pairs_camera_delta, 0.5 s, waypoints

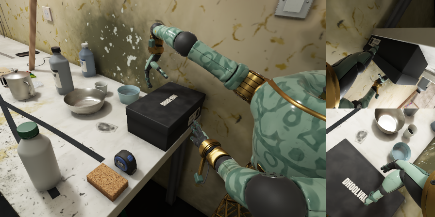R -24 -116 774, 42 90 6, -72 30 62, 81, tips 13 -10 103, 18 89 104, 3 90 105. L 59 71 616, -84 -40 37, -48 22 -85, 24, tips 47 -87 62, 22 -118 84, 3 -129 86. Camera 1235, 7 -84 -54

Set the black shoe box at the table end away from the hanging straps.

R: position x=+3 y=+54 z=+36 | L: position x=-3 y=+0 z=+44 grip=+1 thumb thumb_x=+0 thumb_y=+0 thumb_z=+0 index index_x=+0 index_y=-2 index_z=-3
